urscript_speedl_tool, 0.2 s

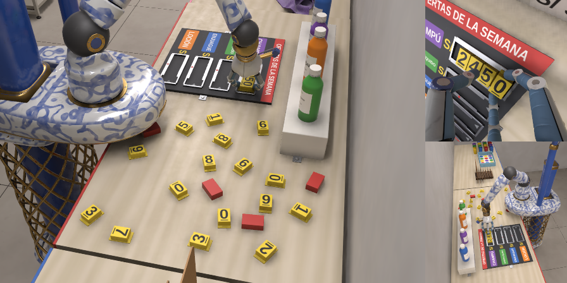R 108 906 1249, 9 92 38, -23 39 -89, 50, tips 0 -42 147, 26 9 148, -28 9 148. Base. Camera 945, 0 68 73, 100 0 0

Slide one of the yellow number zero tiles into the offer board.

speedl(in_tool([-0.003, -0.002, -0.011, 0.00, 0.00, 0.00]), a=5)
rq_move(128)
set_thumb([0.000, -0.015, 0.000])
set_index([0.048, 0.047, -0.007])
set_middle([-0.047, 0.042, -0.007])
set_base([0.000, 0.000, 0.00])
